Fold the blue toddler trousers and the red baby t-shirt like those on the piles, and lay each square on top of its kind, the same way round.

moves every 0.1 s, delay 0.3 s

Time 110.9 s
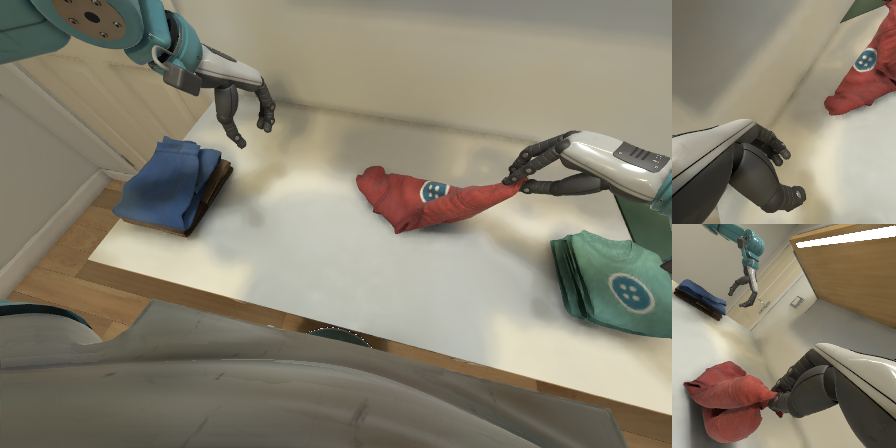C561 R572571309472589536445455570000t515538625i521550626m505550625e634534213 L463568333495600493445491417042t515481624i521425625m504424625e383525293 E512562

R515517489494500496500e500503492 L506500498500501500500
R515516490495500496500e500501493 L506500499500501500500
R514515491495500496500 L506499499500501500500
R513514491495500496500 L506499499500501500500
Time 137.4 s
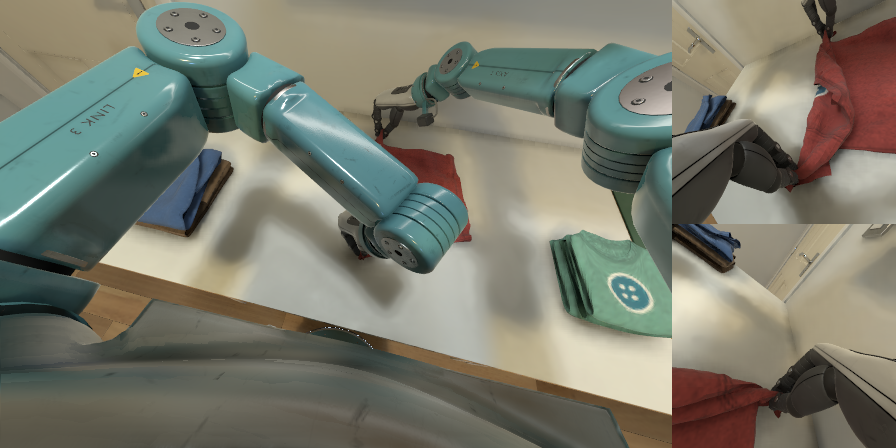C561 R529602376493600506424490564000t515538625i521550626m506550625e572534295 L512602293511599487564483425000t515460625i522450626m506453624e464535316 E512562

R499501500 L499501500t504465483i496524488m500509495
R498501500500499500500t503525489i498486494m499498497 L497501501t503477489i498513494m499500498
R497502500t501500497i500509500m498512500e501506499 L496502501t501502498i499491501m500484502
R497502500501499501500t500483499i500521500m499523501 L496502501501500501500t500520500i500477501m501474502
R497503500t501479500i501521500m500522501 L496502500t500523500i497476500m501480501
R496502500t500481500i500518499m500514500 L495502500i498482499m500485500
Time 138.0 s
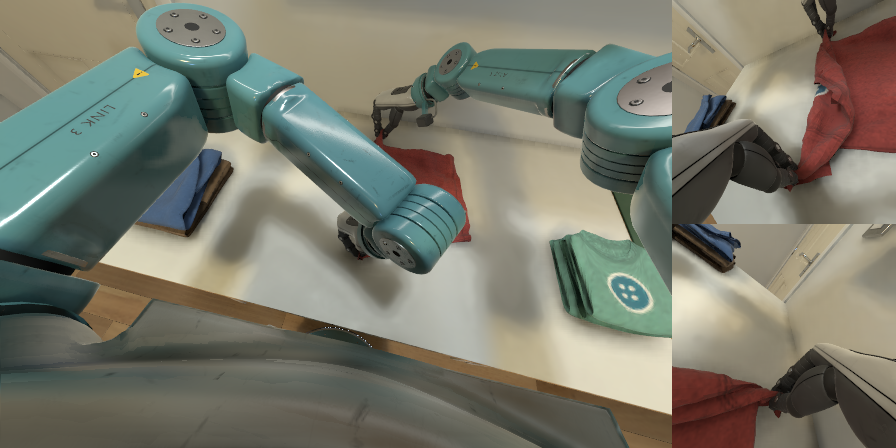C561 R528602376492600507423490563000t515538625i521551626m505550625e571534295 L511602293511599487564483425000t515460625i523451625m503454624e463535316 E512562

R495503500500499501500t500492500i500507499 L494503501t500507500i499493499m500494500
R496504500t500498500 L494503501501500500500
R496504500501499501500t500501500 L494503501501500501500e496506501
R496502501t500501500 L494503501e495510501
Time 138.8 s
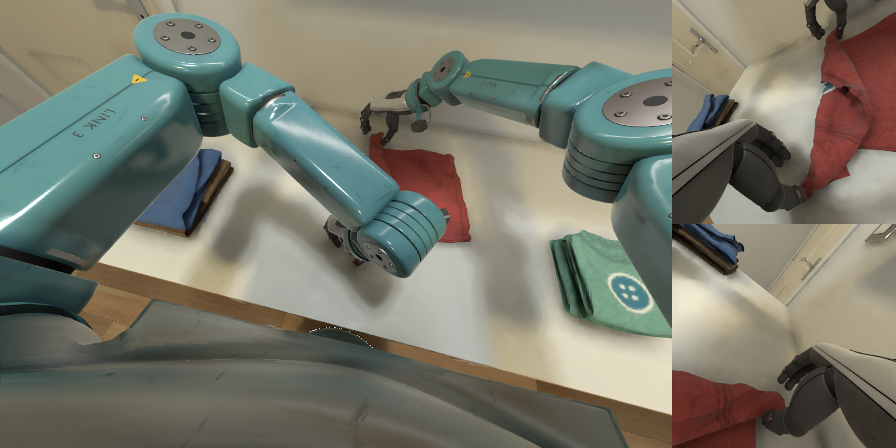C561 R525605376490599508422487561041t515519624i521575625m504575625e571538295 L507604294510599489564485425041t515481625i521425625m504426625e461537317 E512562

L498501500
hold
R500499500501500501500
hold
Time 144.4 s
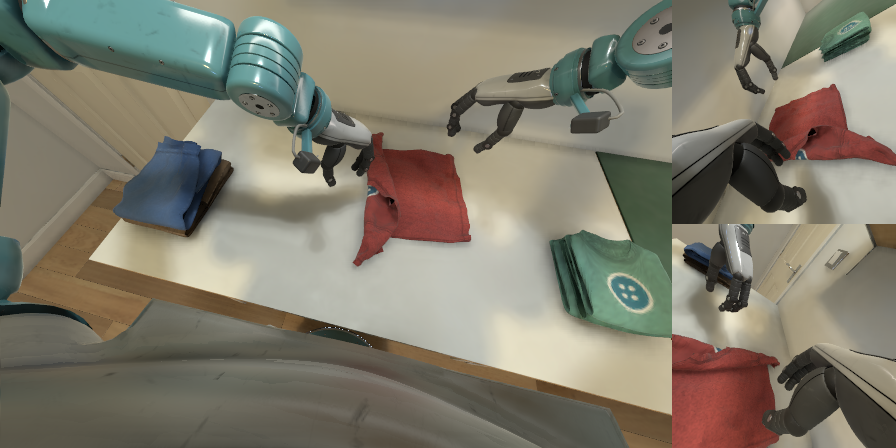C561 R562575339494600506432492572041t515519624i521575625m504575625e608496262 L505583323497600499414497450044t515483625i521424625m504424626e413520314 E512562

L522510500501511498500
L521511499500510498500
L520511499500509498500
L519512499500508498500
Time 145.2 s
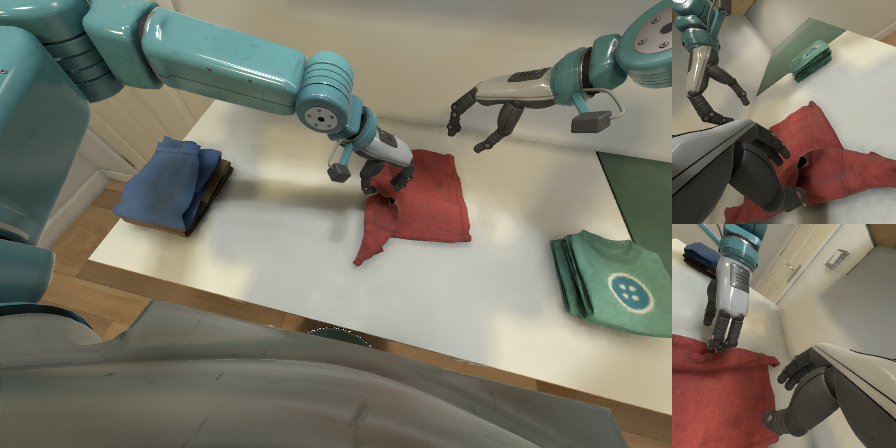C561 R562575339494600506432492572041t515519624i521575625m504575625e608496262 L524592322502600500402501480044t515483625i521424625m504424626e429528319 E512562

L503503500
hold
hold
L500503499
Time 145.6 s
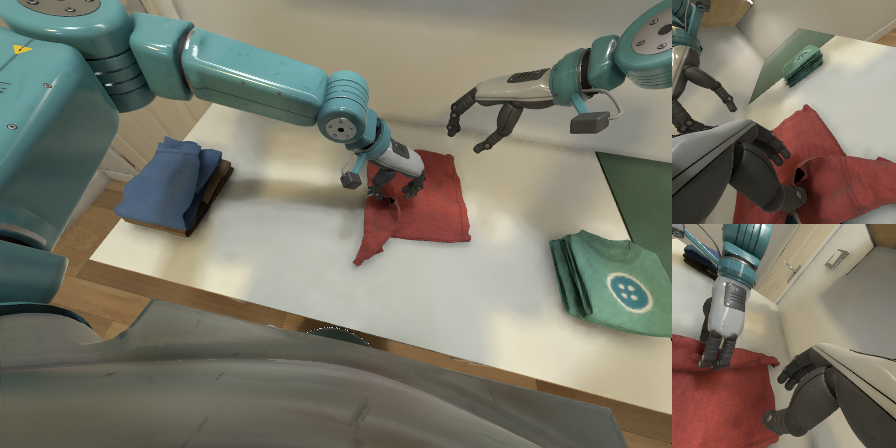C561 R562575339494600506432492572041t515519624i521575625m504575625e608496262 L530597322503600500401503489044t515483625i521424625m504424626e434531320 E512562

L500507498
L500510498
L500511498
L500512498
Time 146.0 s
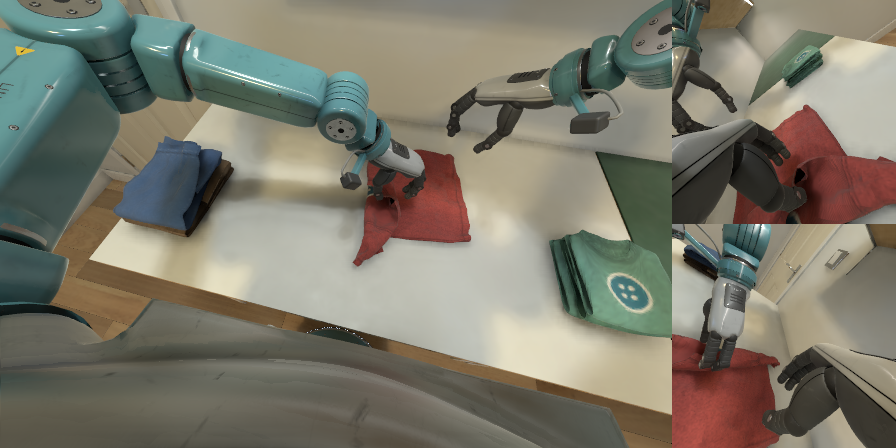C561 R562575339494600506432492572041t515519624i521575625m504575625e608496262 L530598322504600501401504489044t515483625i521424625m504424626e434532320 E512562

L500512497
L499510498
L499508498
hold
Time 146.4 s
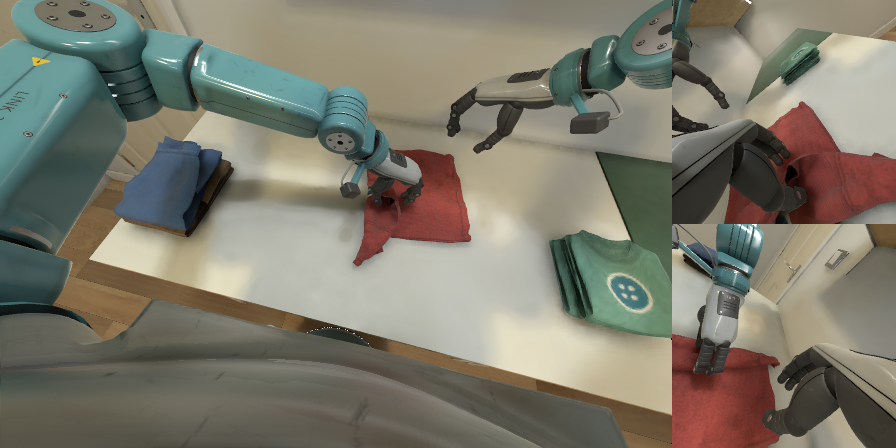C561 R562575339494600506432492572041t515519624i521575625m504575625e609496262 L530602321504600500401504489044t515483625i521424625m504424626e435534320 E512562

L500502500
hold
hold
Lt500496500i500503500m500503500
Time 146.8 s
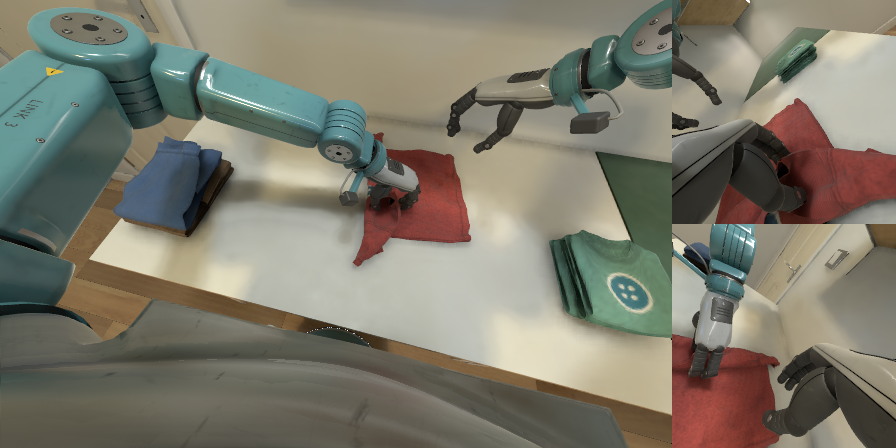C561 R562575339494600506432492572041t515519624i521575625m504575625e609496262 L530606320504600501401504489044t515483625i521424625m504424626e435537320 E512562

Lt500494500i500505500m500505500
Li500505500m500505500
Lt500495500i500505500m500505500
Lt500495500i500505500m500506500
Lt500495500i500505500m500506500
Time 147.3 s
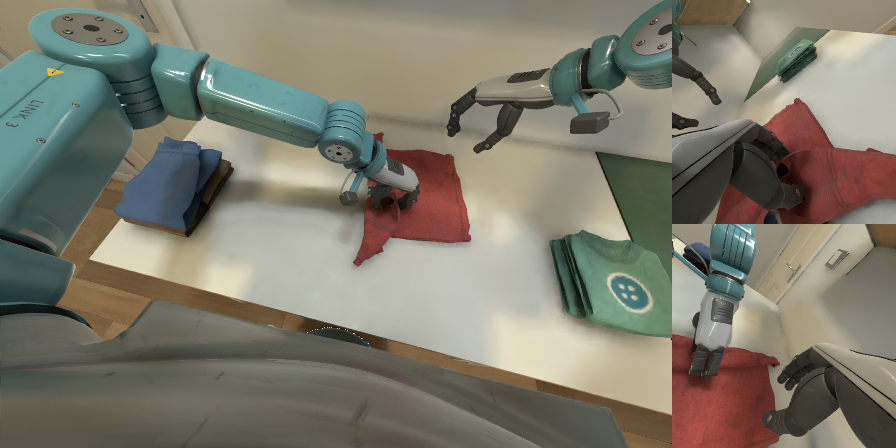C561 R562575339494600506432492572041t515519624i521575625m504575625e609496262 L530606320504600501401504489036t515478625i521427625m504427626e435537320 E512562

Lt500495500i500505500m500506500
Lt500495500i500505500m500506500
Lt500495500i500505500m500506500
Lt500495500i500505500m500506500
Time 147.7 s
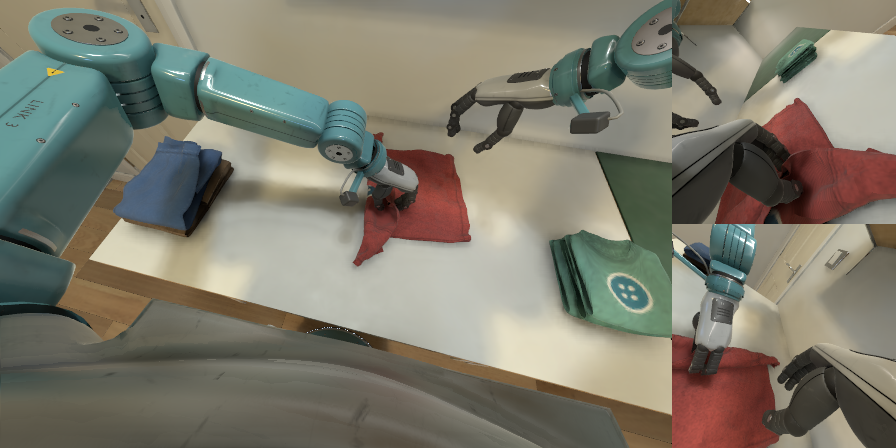C561 R562575339494600506432492572041t515519624i521575625m504575625e609496262 L530606320504600501401504489024t515473625i521433625m504434626e435537320 E512562

Lt500495500i500505500m500506500
Lt500495500i500506500m500506500
Lt499495500i500506500m500506500
Lt499494500i500506500m500506500
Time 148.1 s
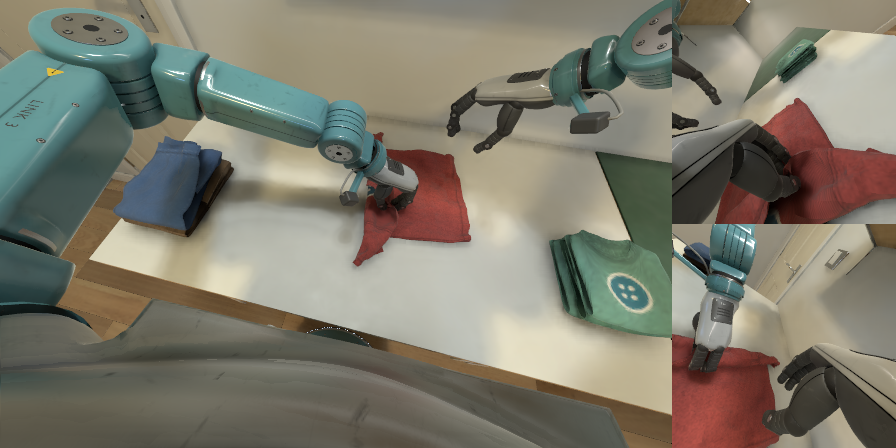C561 R562575339494600506432492572041t515519624i521575625m504575625e609496262 L530606320504600501401504489011t516467625i521439626m504442626e435537320 E512562

Lt500494500i500506500m500506500
Lt500493499i500506499m500506499
Lt500492499i500507498
Lt501489496i499508497m501505497
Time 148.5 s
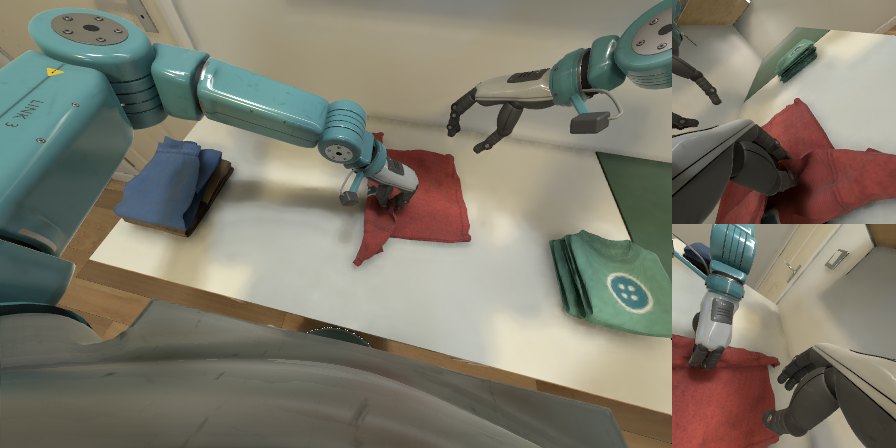C561 R562575339494600506432492572041t515519624i521575625m504575625e609496262 L530606320504600501401504489000t515462625i521446626m504449626e435537320 E512562

Lt502476491i498516494m501509495
Lt504465483i496523489m501513492
Lt504463481i495524488m501514492
Lt504462481m501514492
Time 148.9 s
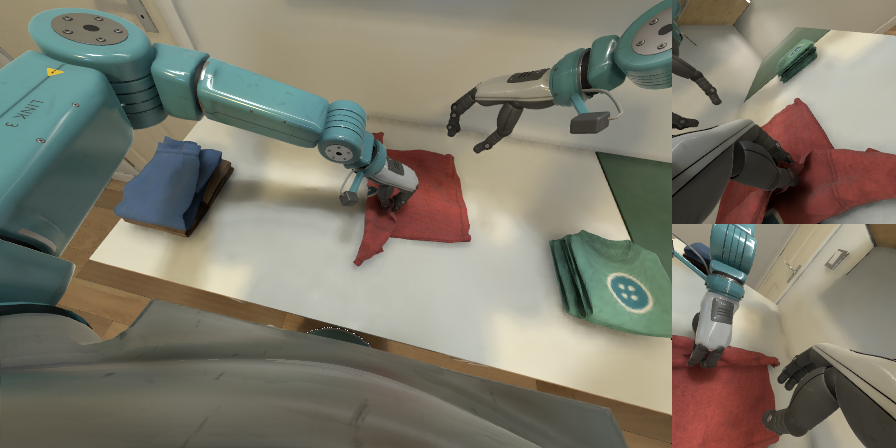C561 R562575339494600506432492572041t515519624i521575625m504575625e609496262 L530606320504600501401504489000t515461626i522448626m504450627e435537320 E512562

Li495524488
hold
hold
hold
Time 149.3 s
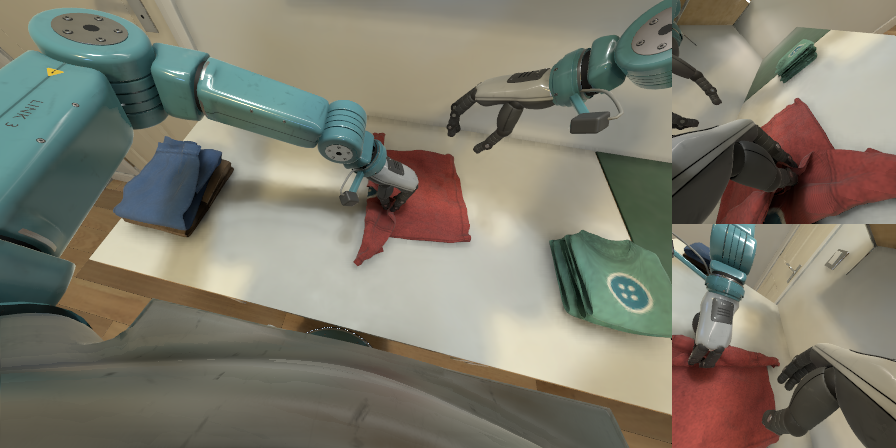C561 R562575339494600506432492572041t515519624i521575625m504575625e609496262 L530606320504600501401504489000t514461625i522449626m505451626e435537320 E512562

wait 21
L498495500500500499500
L496490500500500498500
L494487501500500497500
L493487501500500496500
L492487501501500496500
L491488501501500496500
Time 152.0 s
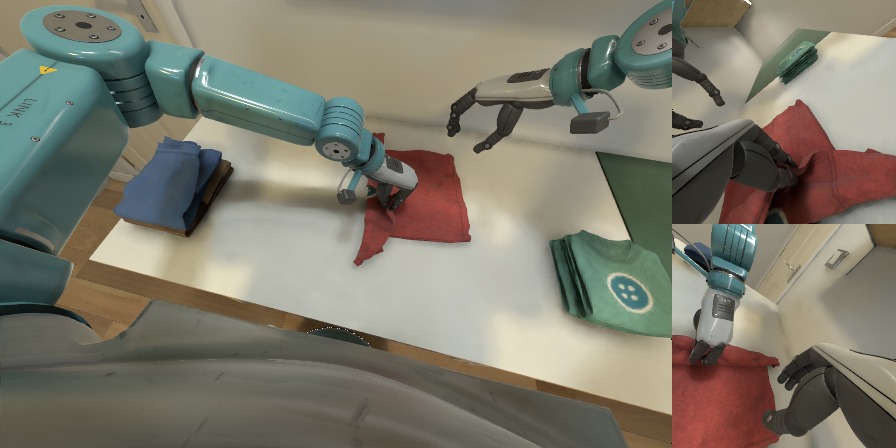C561 R562575339494600506432492572041t515519624i521575625m504575625e609496262 L529604321505600501401505489000t514461625i522449626m504451626e433536320 E512562

L489489502500500495500e482494497
L487490503500500495500
L484492502500500495500
L481492503501500494500
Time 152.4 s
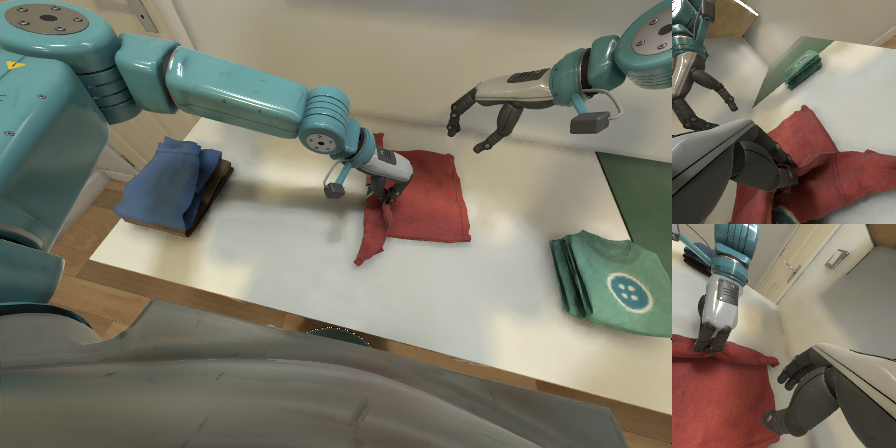C561 R562575339494600506432492572041t515519624i521575625m504575625e609496262 L526598321511599502401511489000t514461625i522449626m504451626e427535319 E512562

L478493504501500493500
L476495504500500493500
L476498504500500493500
L477500504501500493500
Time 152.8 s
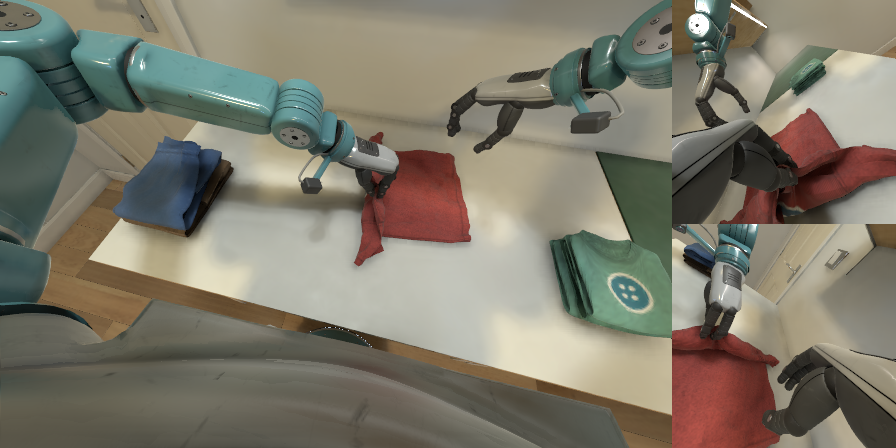C561 R562575339494600506432492572041t515519624i521575625m504575625e609496262 L520594322519598502402519489000t514461625i522449626m504451626e417533316 E512562

L477503504501500493500
L477506504500500494500
L478509504500500494500
L480510504501500494500e482508487
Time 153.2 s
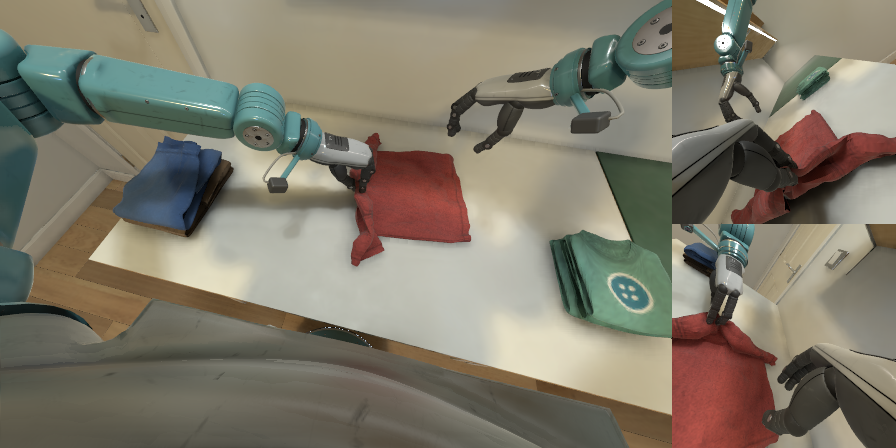C561 R562575339494600506432492572041t515519624i521575625m504575625e609496262 L510593324529596504405529489000t514461625i522449626m504451626e404535311 E512562

L481510503501500495500
L483509503501500496500
L486510503500501497500
L488511502500501497500
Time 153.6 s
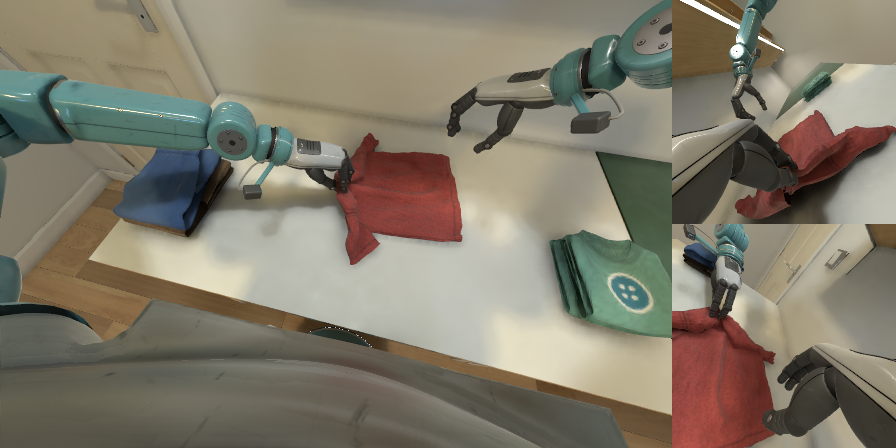C561 R562575339494600506432492572041t515519624i521575625m504575625e609496262 L501596325538592504408538489000t514461625i522449626m504451626e395538305 E512562

L490511502501500497500
L490510502501500497500
L491510502500500497500
L492510501500500498500
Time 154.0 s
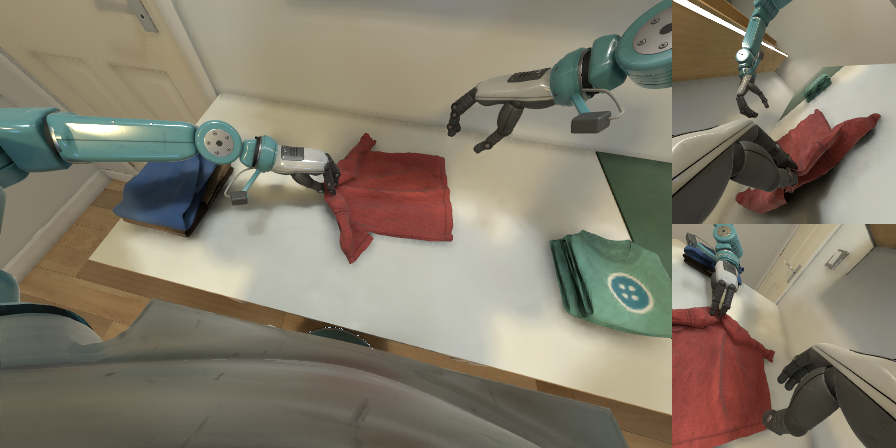C561 R562575339494600506432492572041t515519624i521575625m504575625e609496262 L495600326543590504410543490000t514461625i522449626m504451626e389546299 E512562

L496506500
hold
hold
hold
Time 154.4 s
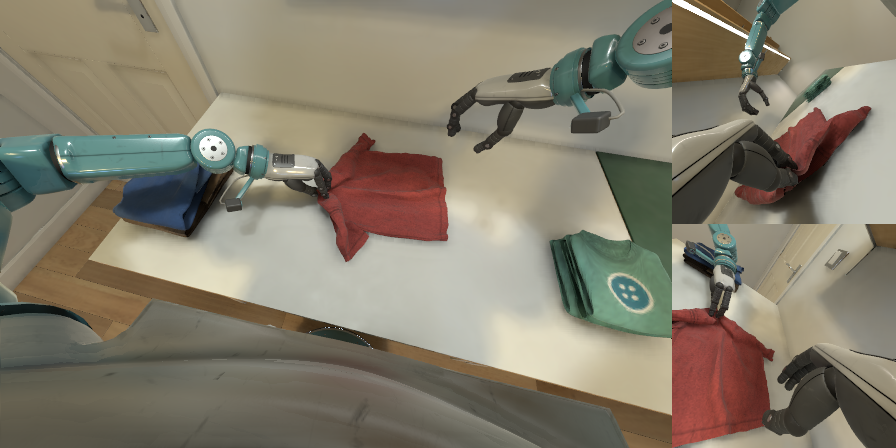C561 R562575339494600506432492572041t515519624i521575625m504575625e609496262 L491604327546588505412547490000t514461625i522449626m504451626e386552294 E512562

L498500500500500501500t505463481
L497500501500500502500t504476489i498513494m501504496
L496500501500500503500t502501497i499493499m500489498
L495501501500500504500t501518499i500479500m500479500
L495500501499500504500t501523500i499479500m500476501
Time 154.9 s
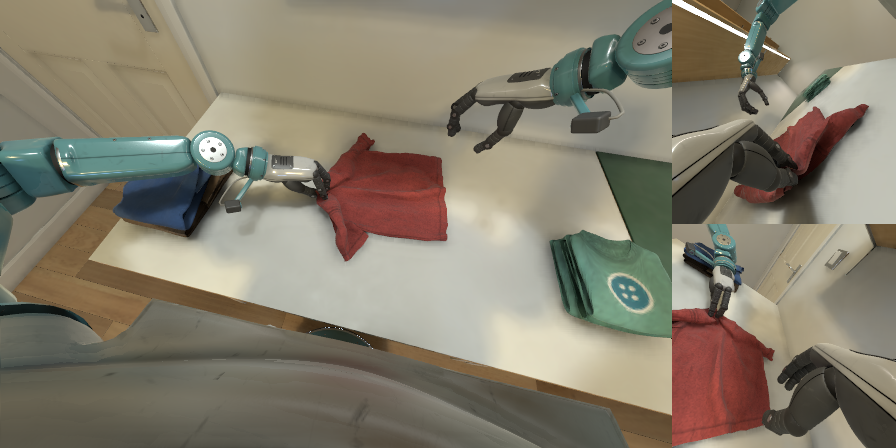C561 R562575339494600506432492572041t515519624i521575625m504575625e609496262 L491604327546589505412546490000t514461625i522449626m504451626e386553294 E512562

L495500500499500505500i499482500m500484501
L494500500500500505500t500508500i499493499
L494500501500500505500
L494500501499500505500e500489503
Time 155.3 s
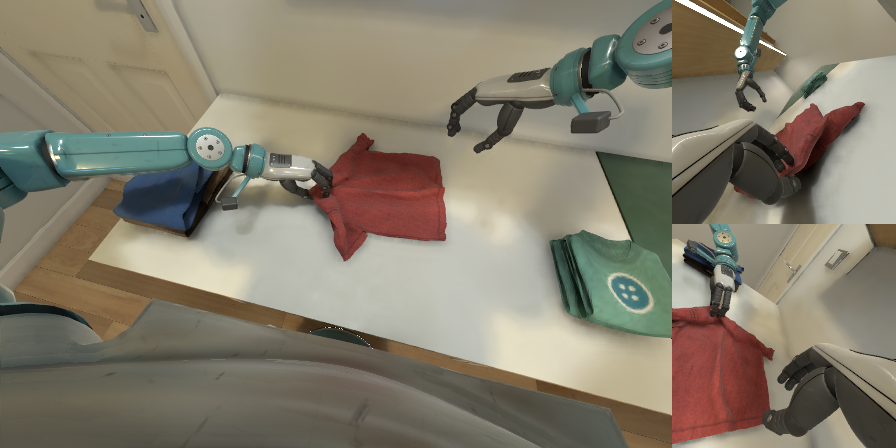C561 R562575339494600506432492572041t515519624i521575625m504575625e609496262 L489605327542591505410542490026t515474624i522432626m504432626e386550295 E512562

L494501501499500505500
L495500501500500505500t500499500
L495500501500500504500
L496500501499500503500
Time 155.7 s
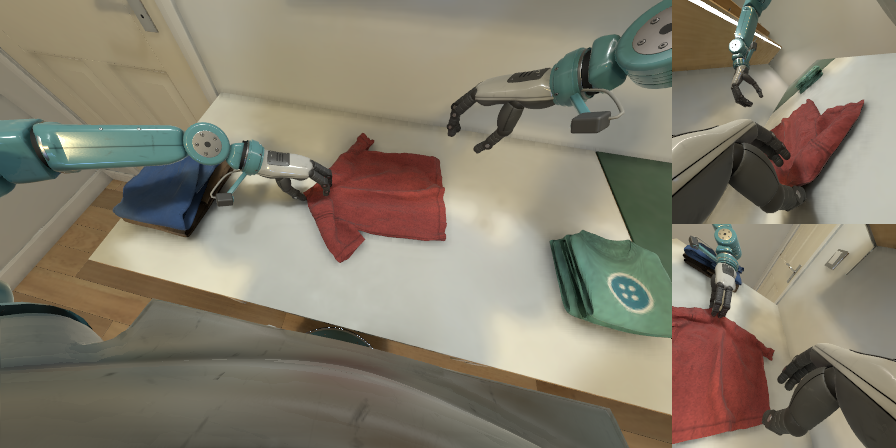C561 R562575339494600506432492572041t515519624i521575625m504575625e609496262 L486605328535594504407535489041t515482624i521425625m504425626e386546296 E512562

L496501500499500503500
hold
L500500500
hold
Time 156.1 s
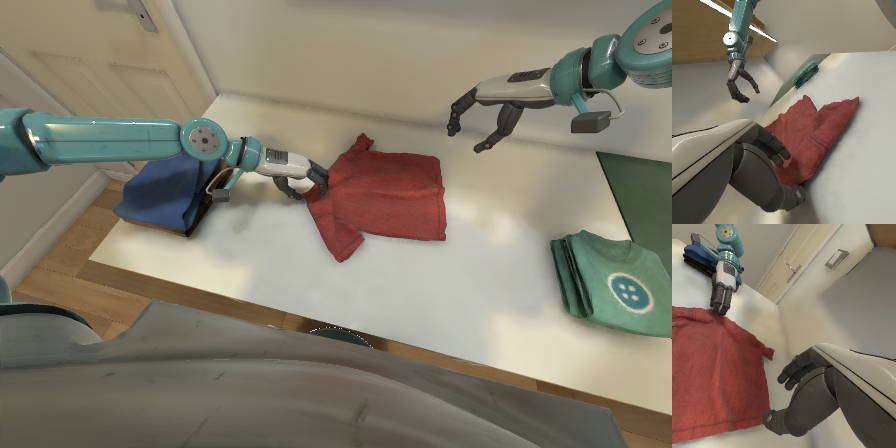C561 R562575339494600506432492572041t515519624i521575625m504575625e609496262 L484605328529596503405529489041t515481624i521425625m504425626e386543296 E512562

hold
L494493500500498504500
L489486500499497507500
L487481501499496509500
L487480501498495510500
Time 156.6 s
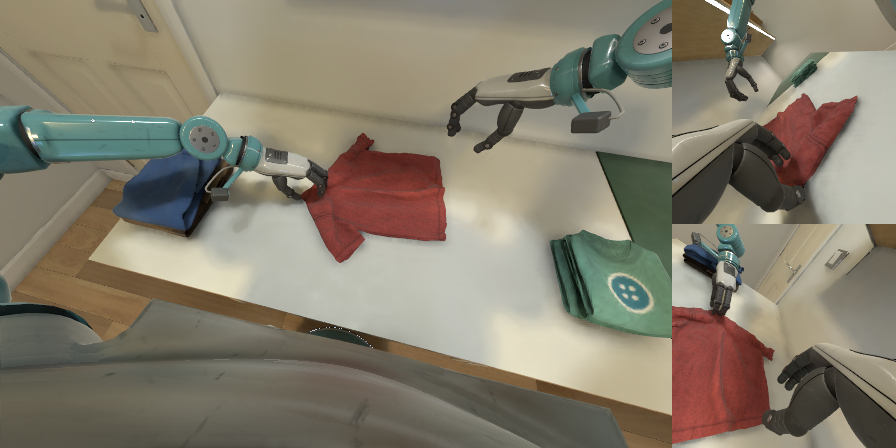C561 R562575339494600506432492572041t515519624i521575625m504575625e609496262 L483605328528596503405528489040t515481624i521425625m504425626e386543296 E512562

L489478501498492511500
L492477502498491511500
L495477502497489510500
L496478502497488509500e505482504
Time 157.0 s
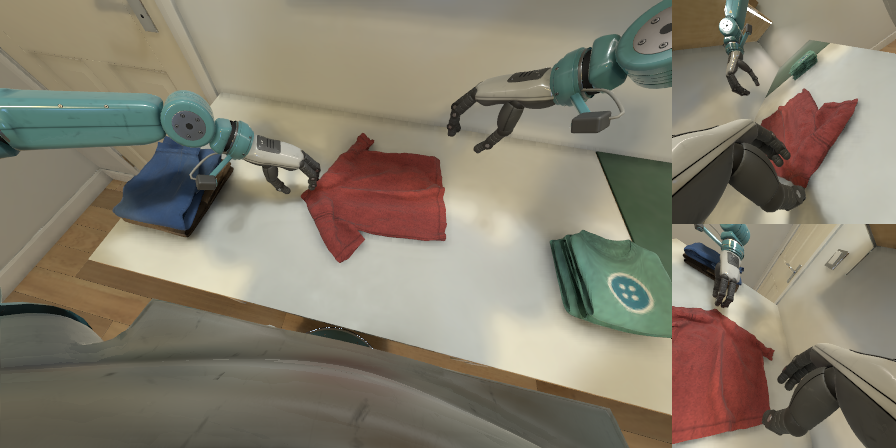C561 R562575339494600506432492572041t515519624i521575625m504575625e609496262 L478598328516599503403516483040t515481624i521425625m504425626e384537295 E512562

L497481502497488508500
L498484501498489507500
L499487500498490505500
L500489500498491504500
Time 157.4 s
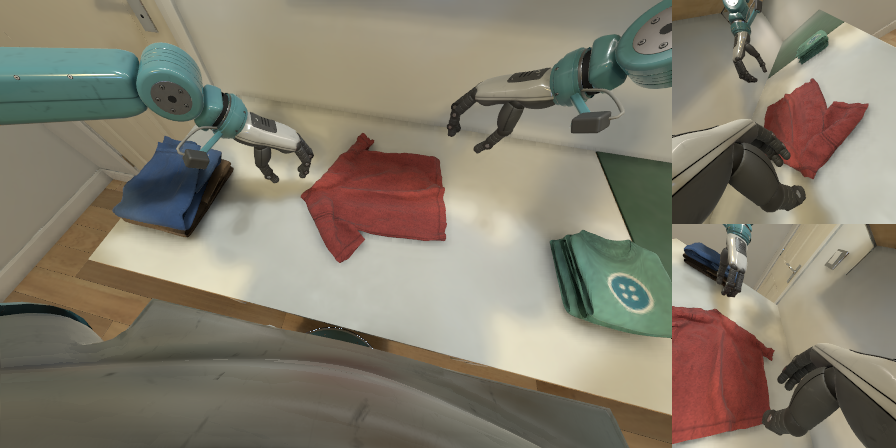C561 R562575339494600506432492572041t515519624i521575625m504575625e609496262 L474589329501600500405501468040t515481624i521425625m504425626e385530296 E512562

L500494501499494502500
hold
L500500500
hold
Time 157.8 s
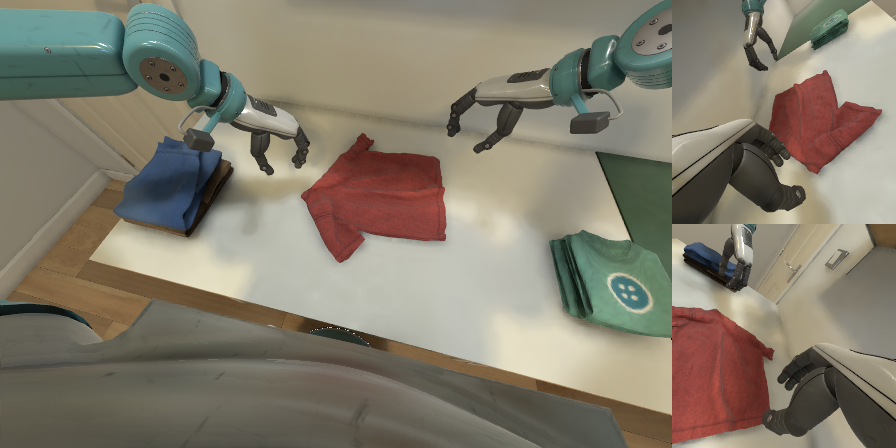C561 R562575339494600506432492572041t515519624i521575625m504575625e609496262 L473583329493600496412492454040t515481624i521425625m504425626e387525297 E512562

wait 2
L505501505500503499500
L511503511501505498500
L514504516501506498500
L516505517501507498500
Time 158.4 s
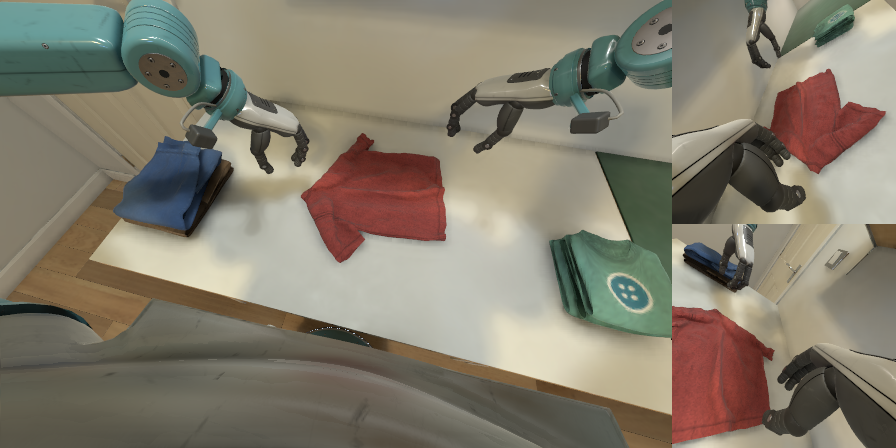C561 R562575339494600506432492572041t515519624i521575625m504575625e609496262 L473582329492600496413492452040t515481624i521425625m504425626e387525298 E512562

L518507518501508497500
L519510519502508496500
L520512521502508496500
L521513521501508497500e521507515
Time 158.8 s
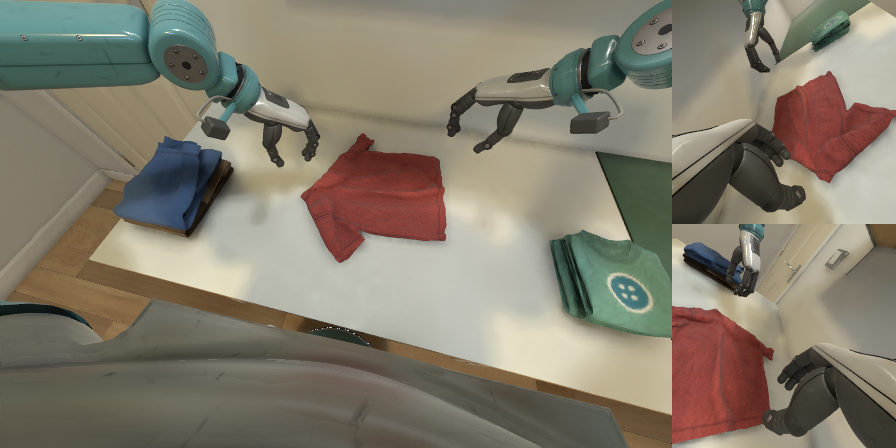C561 R562575339494600506432492572041t515519624i521575625m504575625e608496262 L479584335495600498409494460040t515481624i521425625m504425626e392526302 E512562

L520514519501507497500
L519515517501506497500
L517515515501505497500
L515516513501504497500
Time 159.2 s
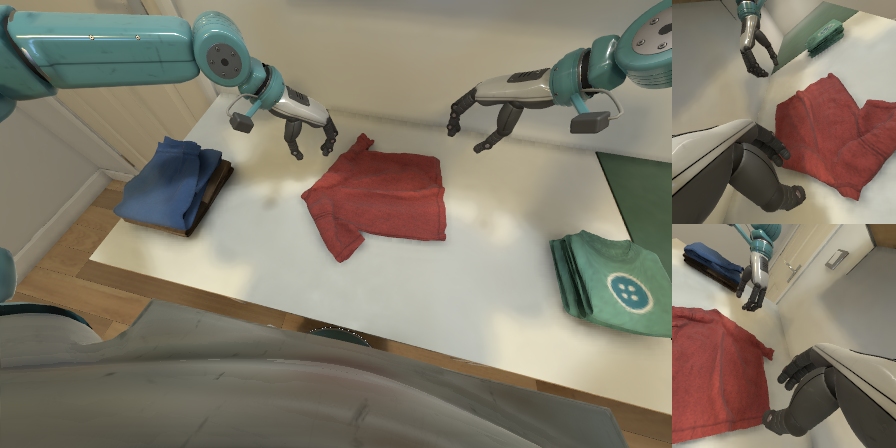C561 R562575339495600506432492572041t515519624i521575625m504575625e609496262 L487589344500600500404499471040t515481624i521425625m504425626e400529308 E512562

L512515511501504498500
L509513508501503499500
L506508505
hold
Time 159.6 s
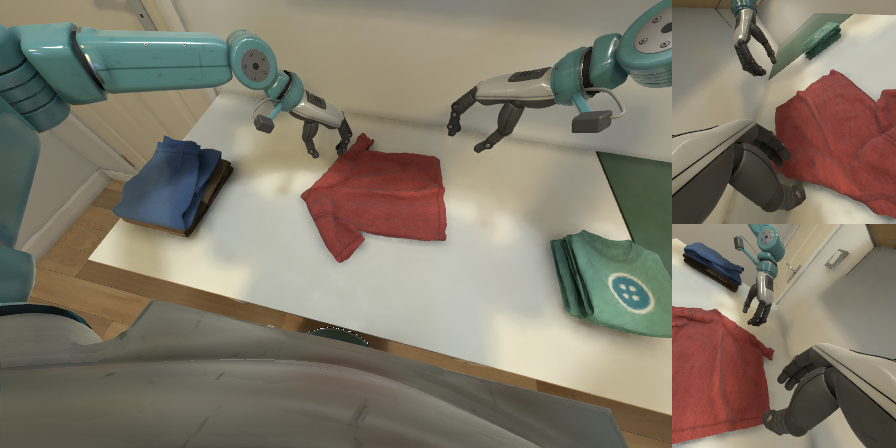C561 R562575339494600506432492572041t515519624i521575625m504575625e608496262 L495595350504600500402504479040t515481624i521425625m504425626e408535313 E512562

hold
hold
L497502498
L494505497
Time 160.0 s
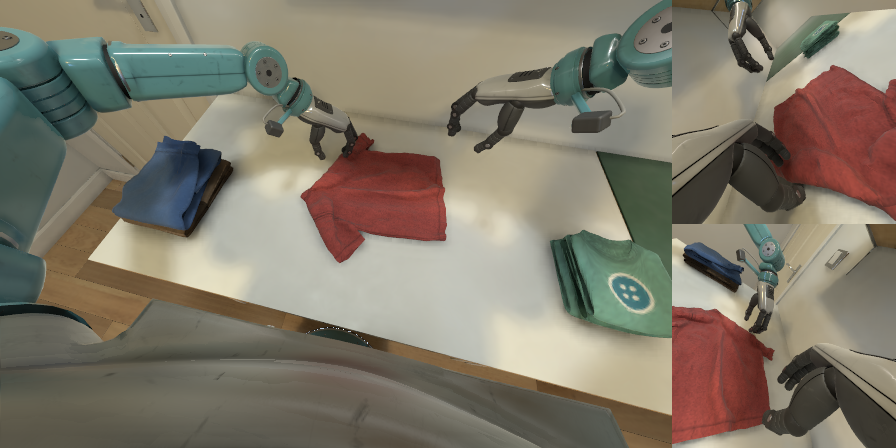C561 R562575339494600506432492572041t515519624i521575625m504575625e608496262 L498599353505600501402505482040t515481624i521425625m504425626e411538314 E512562

L492508496
L492509496499500501500
L493511497
L495512498
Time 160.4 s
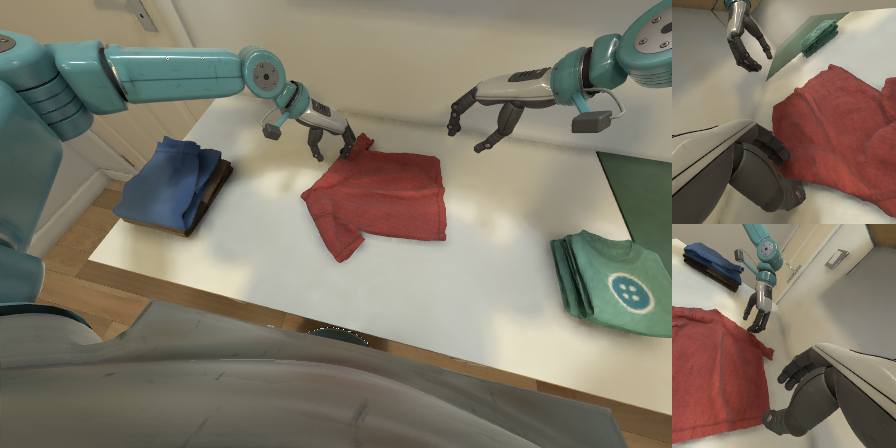C561 R562575339494600506432492572041t515519624i521575625m504575625e609496262 L496600352505600501402505481040t515481624i521425625m504425626e410538314 E512562

L496513498
L498512499e501501500
L499510500e502501501
L500508501
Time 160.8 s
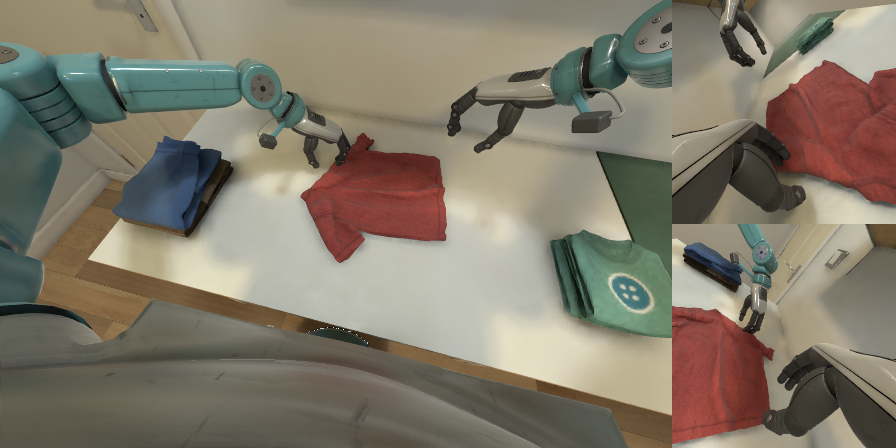C561 R562575339494600506432492572041t515519624i521575625m504575625e609496262 L493605350504600500402504481040t515481624i521425625m504425626e408540313 E512562

hold
hold
L500501499i500500501
hold
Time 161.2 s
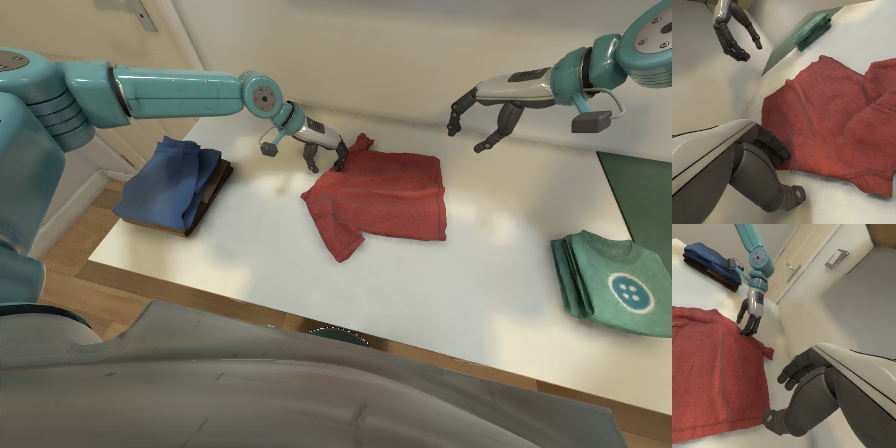C561 R562575339494600506432492572041t515519624i521575625m504575625e608496262 L493608350504600500402504481040t515481624i521426625m504425626e408541313 E512562

Lm500500499
hold
Lt500497500i500503500m500503500
L501501500t500495500i500506500m500504500
L503501500m500504500
L503502501t500496500i500506500m500505500
L503502501t500496500i500507499m500504500
L503502500500500501500t500496500i500506499m500504500
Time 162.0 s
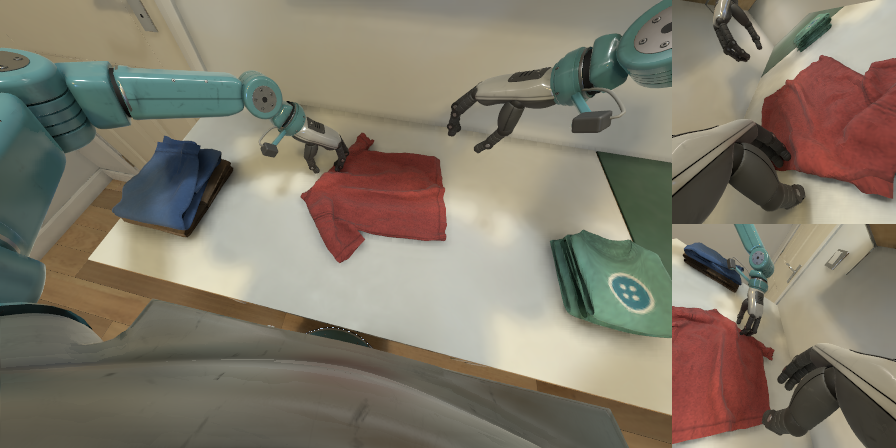C561 R562575339494600506432492572041t515519624i521575625m504575625e608496262 L493608350504600501402504481036t515478624i521428626m504428625e408541313 E512562

L502502500t500496500i500506500m500505500
L502502501t500496500
L502502501t500496500i500505500m500504500
L503502500t500496500i500506500m500505500
